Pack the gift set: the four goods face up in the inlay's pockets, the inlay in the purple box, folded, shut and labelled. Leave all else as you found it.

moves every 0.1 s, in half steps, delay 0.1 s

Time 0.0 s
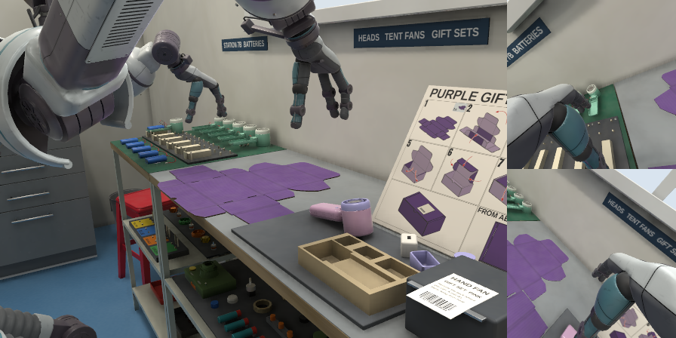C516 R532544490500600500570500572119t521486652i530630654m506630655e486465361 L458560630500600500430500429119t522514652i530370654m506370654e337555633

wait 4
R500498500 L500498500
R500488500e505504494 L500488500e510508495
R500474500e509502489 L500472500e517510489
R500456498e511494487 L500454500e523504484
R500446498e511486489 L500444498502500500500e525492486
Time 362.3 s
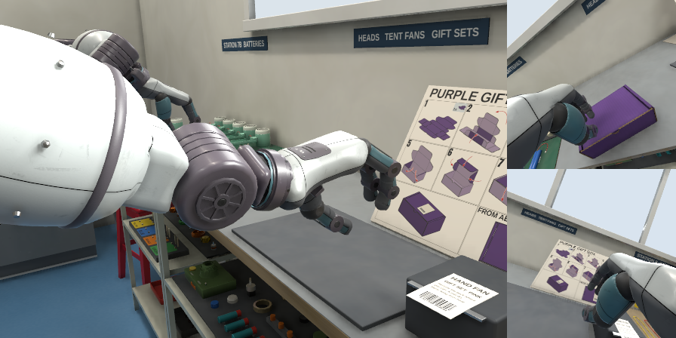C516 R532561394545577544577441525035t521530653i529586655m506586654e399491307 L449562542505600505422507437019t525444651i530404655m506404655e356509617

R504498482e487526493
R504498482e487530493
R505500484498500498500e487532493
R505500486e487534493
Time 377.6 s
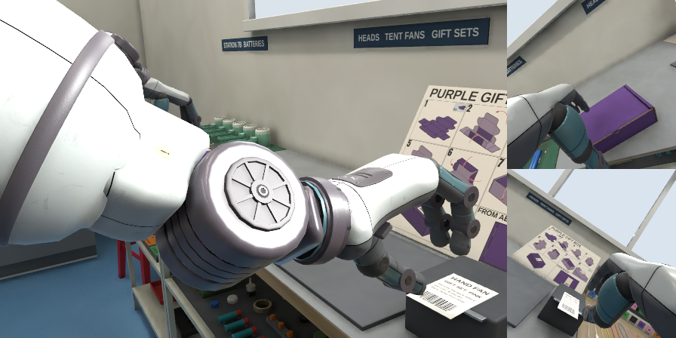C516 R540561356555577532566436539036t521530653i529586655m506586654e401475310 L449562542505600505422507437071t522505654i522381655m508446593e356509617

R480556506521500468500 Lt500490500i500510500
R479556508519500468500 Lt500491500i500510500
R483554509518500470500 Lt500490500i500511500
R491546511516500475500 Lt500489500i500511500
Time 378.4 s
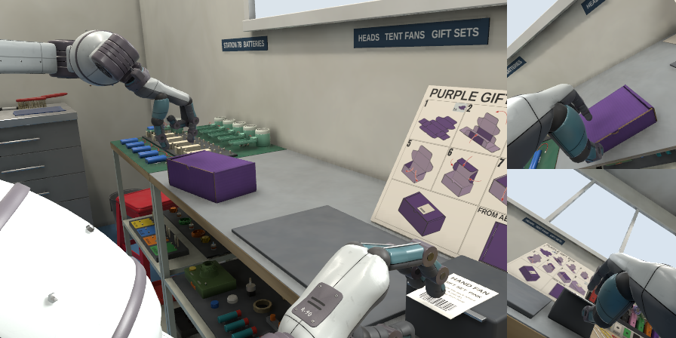C516 R540577362576547546540412524036t521530653i529586655m506586654e410499312 L449562542505600505422507437031t522479654i522410655m509446593e356509617

R530502522 Lt500490500i501505500
R517502513 Lt500500499i500502500
Lt501491498i502511498m500500498
Lt500499500i500502500m500500501
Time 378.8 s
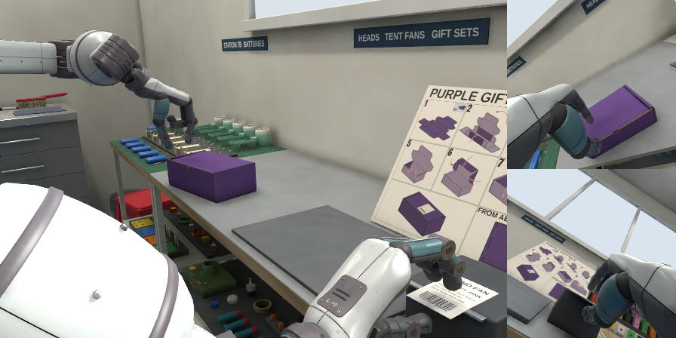C516 R544577364576547546540412524036t521530653i529586655m506586654e412501313 L449562542505600505422507437022t522472653i523415655m509446593e356509617

Lt500497500m500500501
Rt500501500i500498500m500499500 Lt499501501i499498501m500500501
R500500500t500505500i500495500m500495500 Lt500490498i501510498m500500497
Ri500495500 Lt499500500i500499500m500500499
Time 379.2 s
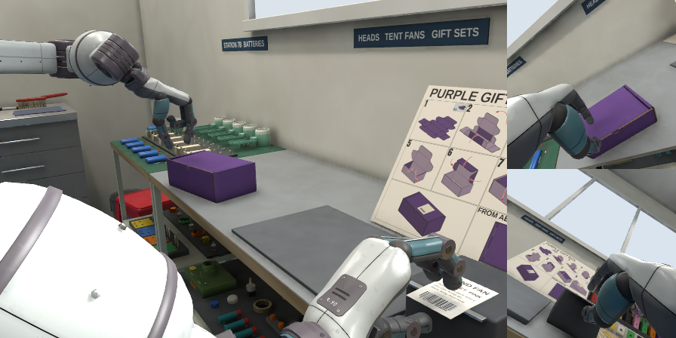C516 R544577364576547546540412524033t521531653i529584655m506585654e412501313 L449562542505600505422507437015t521468653i523420654m509446592e356509617

Ri500494500m500495500 Lt500499500m500500501
Rt500503500i500494500m500495500 Li499493501m500500502
Rt500503500i500494500m500495500
Rt500503500i500494500m500495500
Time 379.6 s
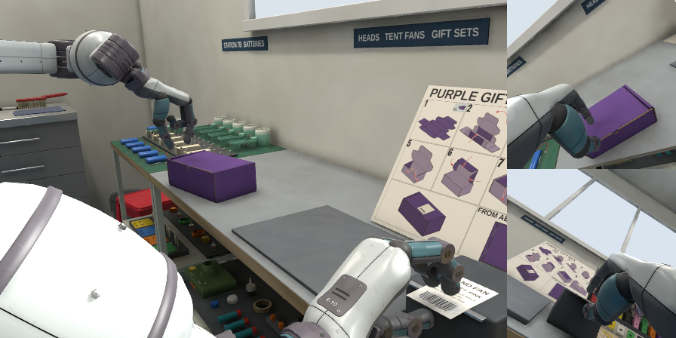C516 R544577364576547546540412524023t521536653i529578655m506579655e412501313 L449562542505600505422507437015t521467653i523418655m509446593e356509617

Rt500504500i500494500m500495500
Rt500504500i500494500m500495500
Rt500504500i500494500m500495500
Rt500504500i500494500m500495500
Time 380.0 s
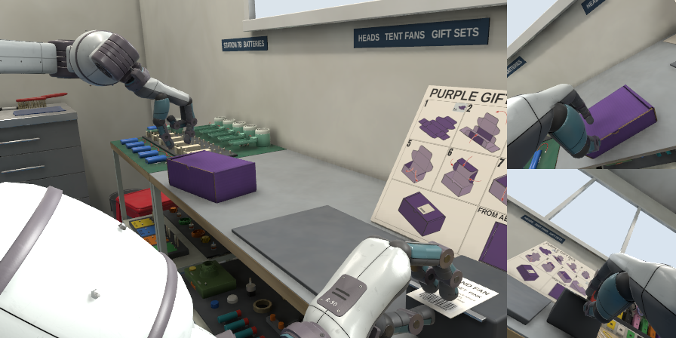C516 R544577364576547546540412524012t521540653i529571655m506573655e412501313 L449562542505600505422507437015t521467653i523417655m509446593e356509617

Rt500504500i500494500m500495500
Rt500504500m500495500
Rt500504500m500495500
Rt500505500
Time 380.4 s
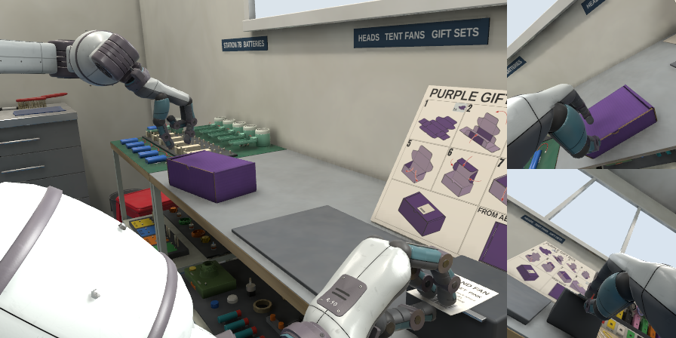C516 R544577364576547546540412524001t522544653i529565655m506566655e412501313 L449562542505600505422507437015t521467653i523417655m509446593e356509617

R500500500t500503499i500495498m500500499
Rt500506498i500492497m500499498
Rt501509496i500490496m500497497
Ri500491497m500497499
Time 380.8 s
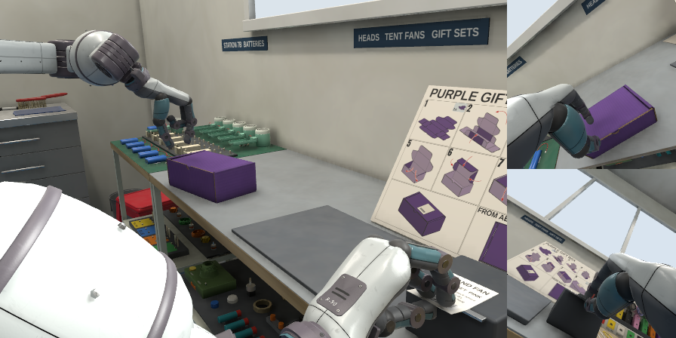C516 R544577364576547546540412524000t521545653i530564655m506566654e412501313 L449562542505600505422507437015t521467653i523417655m509446593e356509617

Rt501510497
hold
Ri499491497
hold
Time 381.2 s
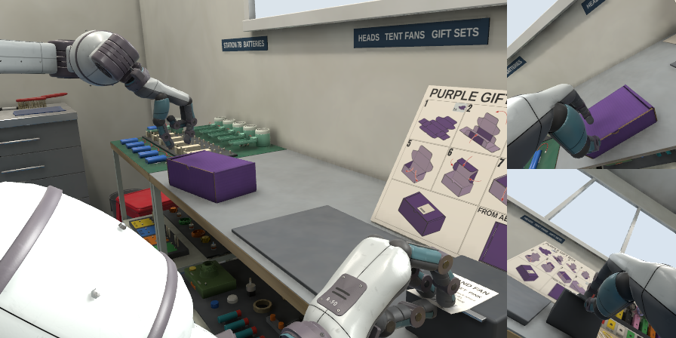C516 R544576364576547546540412524000t522546653i530564655m506565654e412501313 L449562542505600505422507437015t521467653i523417655m509446593e356509617

hold
R498486498
R494470497
R487448493
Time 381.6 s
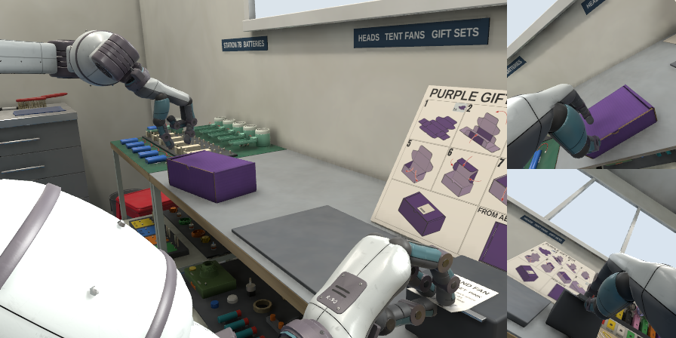C516 R544574364576547546540412524000t521547653i530562655m506565654e411500312 L449562542505600505422507437015t521467653i523417655m509446593e356509617

R481436492
R476438506t501506498i500494498
R472450528502500500500t501505498i500495498m500499499
R467468559502500502500
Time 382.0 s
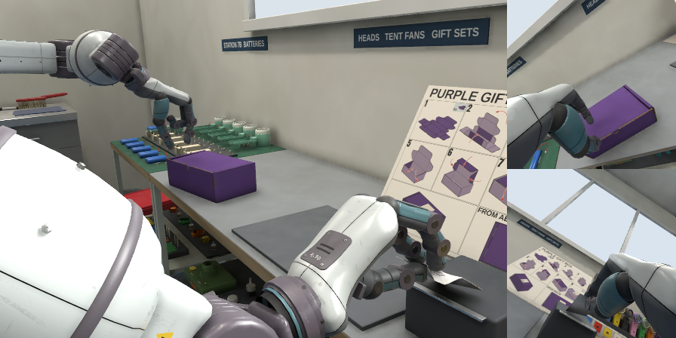C516 R539563365576547545540412524000t521547653i530561654m506565654e405490310 L449562542505600505422507437015t521467653i523417655m509446593e356509617

R461484584502498502500i500497498
R456494600502498502500i500499499
R456496604504498502500t501509498 L500500502500502500500
R456498604t501510497i500499499m500498499 L505498508500516502500e481490510
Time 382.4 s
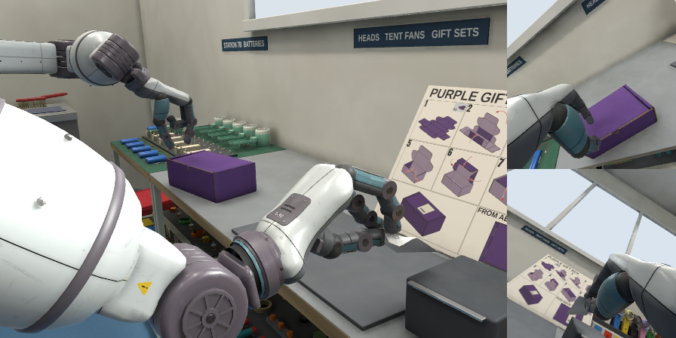C516 R532560381575547546541412523000t521545653i530559654m506565654e404488309 L449562542505600505422507437015t521467653i523417655m509446593e356509617

R454498604502498502500t502511497i499498499 L509498513500530504500e467482517
R455498606502498502500 L514496519499538506500
R455498606504496502500 L512498519499542506500
R457496606504496502500 L514498519499542506500
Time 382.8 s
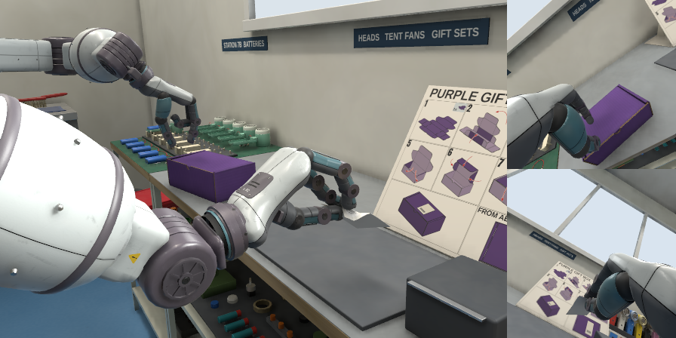C516 R523560405574547548542412521000t521546653i529559654m505565654e406491310 L451562545502600504410504457015t521467653i523417655m509446593e349506620

R457498606 L514498519498542504500
R455498606502498504500 L513496517498542504500e467488511
R455498606504498504500 L512496519500540504500e467486513
R456494604 L513496517500540506500e479488508
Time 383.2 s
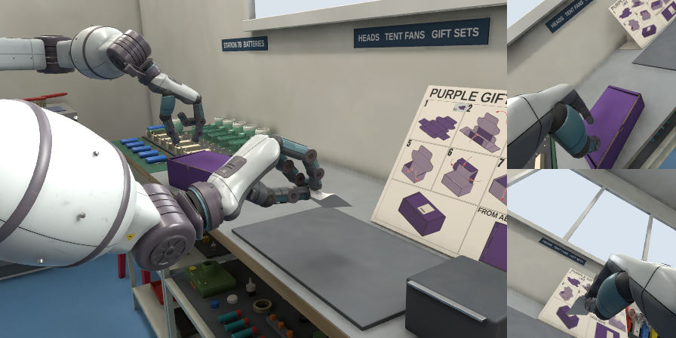C516 R515559424573547549544412520000t521546653i529559654m505565654e409495312 L453561548500600504402501481015t521467653i523417655m509446593e344505622

R456498604502498502500 L514500519499540506500e479492508
R456496604502498502500 L514498519499542506500
R455498606504498502500 L512500519499542506500
R455496606504498502500 L511498517499540506500
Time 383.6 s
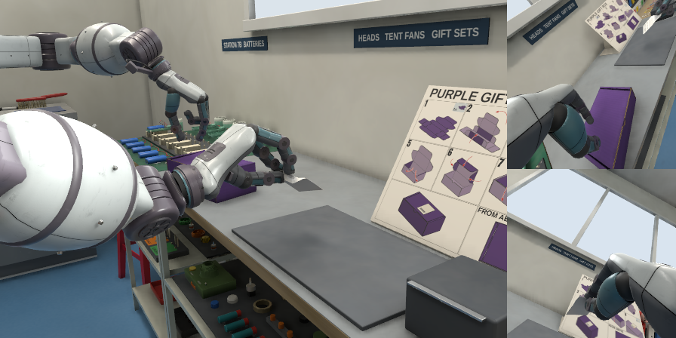C516 R506558445572547551545412519000t521546653i529559654m505565654e416505316 L455561552497600505401496510015t521467653i523417655m509446593e340503624

R457498606 L513498517499540506500
R456498604502498502500e548566550 L513496517500540506500
R456498604502498502500e551566558 L514498519500540506500
R455496606504496502500 L514498519499540506500
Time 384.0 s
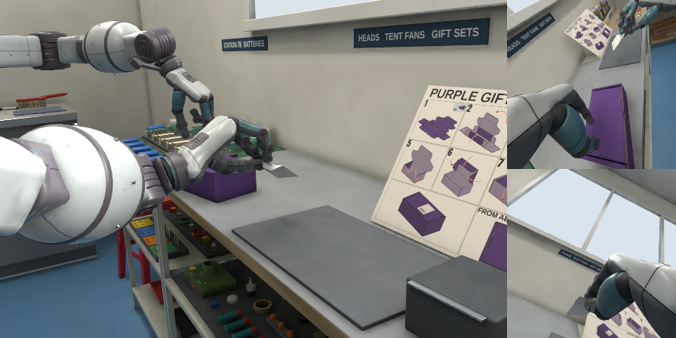C516 R498558466571547552546413517000t521546653i529559654m505565654e425519324 L458561555494600507407492537015t521467653i523417655m509446593e340502624

R455498606502498502500 L511498517499542506500
R457496606502500502500 L511498517500542506500e523500492
R457496606502500502500 L511498517500540506500e523500492
R456498604504498502500 L514498519500540506500e527506490
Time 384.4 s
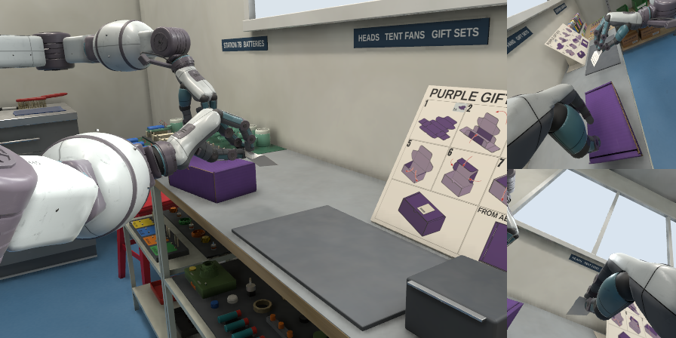C516 R488557490570547554547413516000t521546653i529559654m505565654e437538342 L461560559492599509424488564015t521467653i523417655m509446593e345503622

R454498604504498502500 L513498515500538506500e531508487
R454500600502498502500 L509500509500526504500e519504492
R452502596502498502500e530560600 L502502504
R451506590e524556598
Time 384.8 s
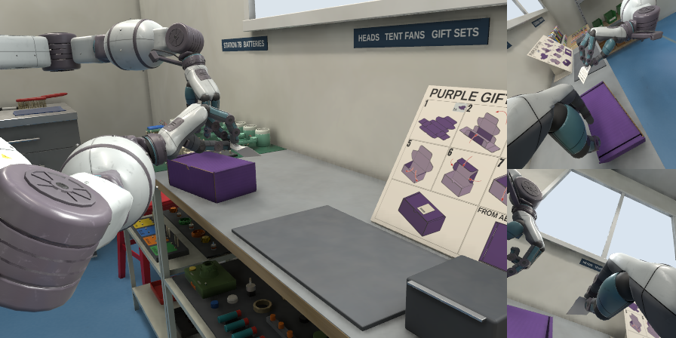C516 R481557508569547555548413515000t521546653i529559654m505565654e443548356 L462560561491599511437486577015t521467653i523417655m509446593e349504620

R449506587e516554597
R449512583e510554594
R448512579e504550594 L500500500
R446516579e500548592
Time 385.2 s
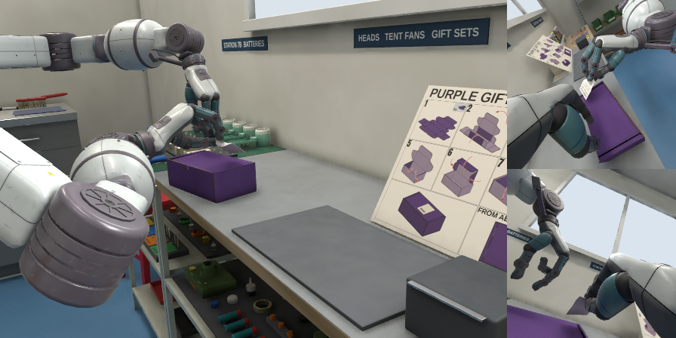C516 R471558526569547556548413515000t521546653i529559654m505565654e447559376 L462560562491599511437486577015t521467653i523417655m509446593e349504620

R450514572e497544589
R468508547
R488504519
hold
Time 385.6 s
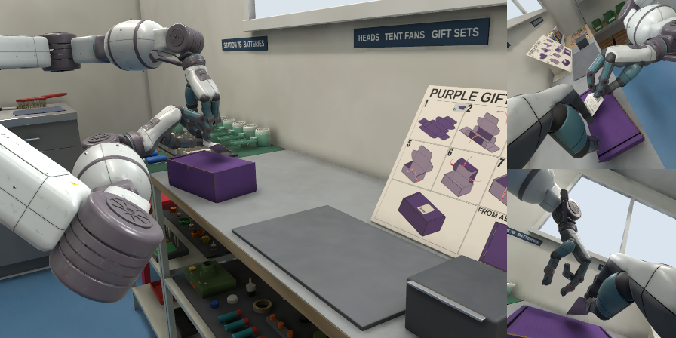C516 R463561538569547555548413515000t521546653i529559654m505565654e447568392 L462560562491599511437486577015t521467653i523417655m509446593e349504620

R500500498
hold
hold
hold
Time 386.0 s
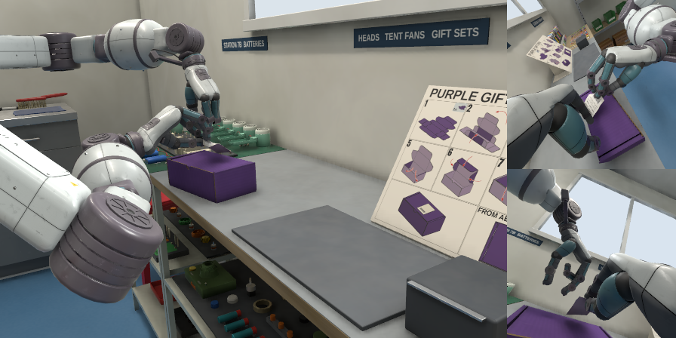C516 R462561538568547556548413515000t521546653i529559654m505565654e447568393 L462560562491599511437486577015t521467653i523417655m509446593e349504620

hold
Rt503512496i500499499
hold
hold
R504516496 L502502500
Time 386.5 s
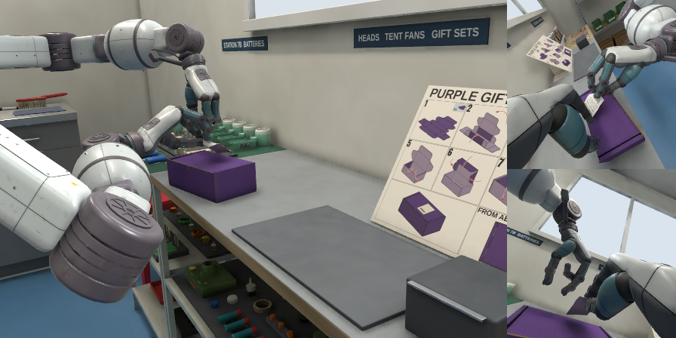C516 R462561538568547556548413515000t521546652i529560654m505565654e447568393 L462560561491599511437486577015t521467653i523417655m509446593e349504620

R505532492502500500500 L504504498
R503540490504500496500 L504506498
R495532490505500494500 L504504498
R493526493 L506506496
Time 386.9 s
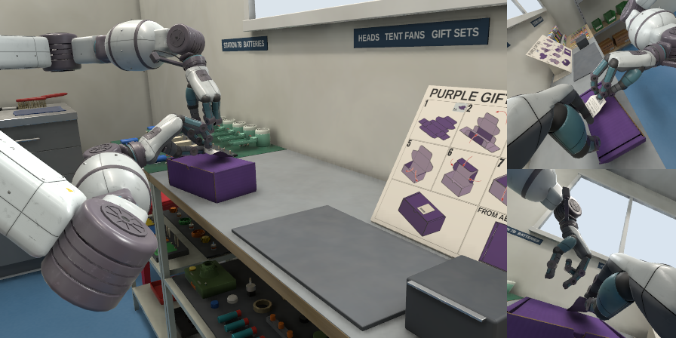C516 R463566537569545557546412513000t521546652i529560654m505565654e446570390 L463561561491599511437486577015t521467653i523417655m509446593e350504620

R494522495498500504500 L511510493
R498520496491500511500 L521520486
R500518498487500515500 L529524482
R502512500489500511500 L521518486
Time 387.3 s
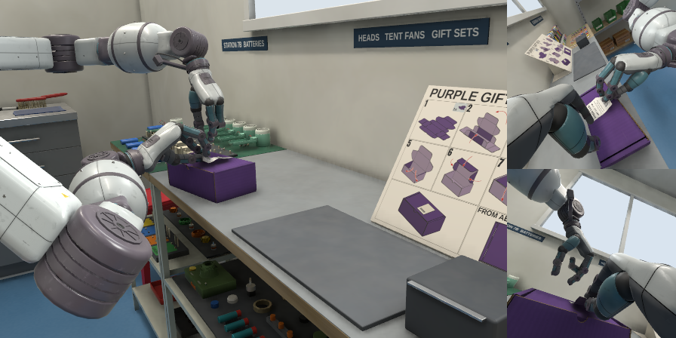C516 R462571536567549555549414515000t521546652i529560654m505565654e444571389 L466563559491599511437486577015t521467653i523417655m509446593e352505619

Re506490501 L510506495
R500502500498500502500t502510497
Rt502507498i501500500m501497499
hold
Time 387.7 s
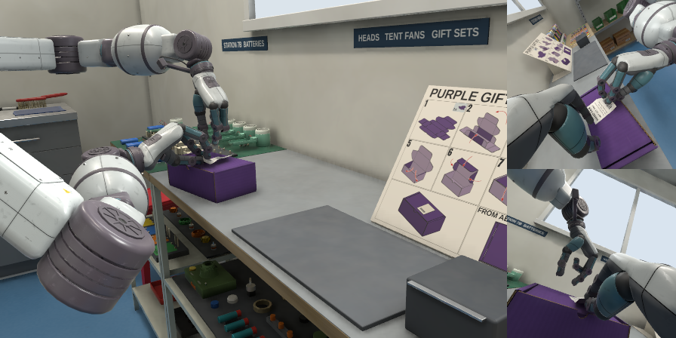C516 R462572535565553554553417518000t521546652i529560654m505566654e445570389 L468565558491599511437486577015t521467653i523417655m509446593e355506618

Rt501504499i500500501m500498499
R502498500t499500500m499500500
R504496502t500499500i499500500 L500500500
R504496502i499500500m500501500
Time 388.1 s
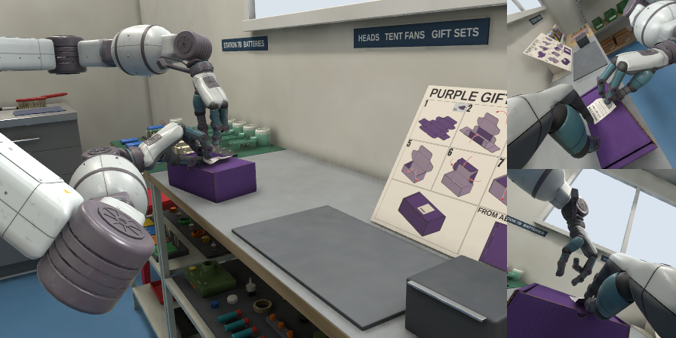C516 R462572535565553554553417518000t521546653i530561654m505566654e445570389 L468565558491599511437486577015t521467653i523417655m509446593e355506618

R504496502t500499500m500502500
R504496500t500498500i500501500
R502496500t500495500i500506501m500506500
Rt500492500i500512501m500507500
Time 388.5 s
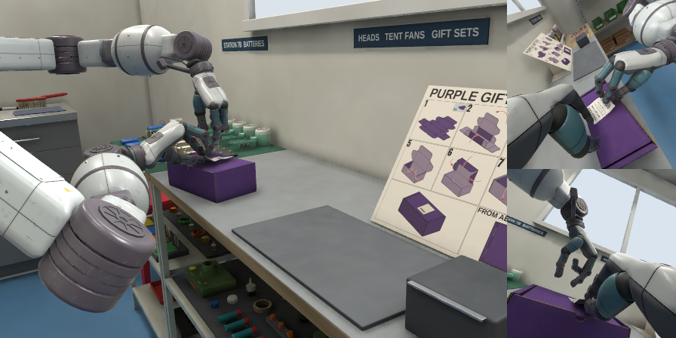C516 R463571536565553554553417518000t521543653i529560654m505568654e445569389 L468565558491599511437486577015t521467653i523417655m509446593e355506618

Rt501492500i501518501
Rt501493500i501513499m501503500
Rt501495500i501506499
Ri500501500
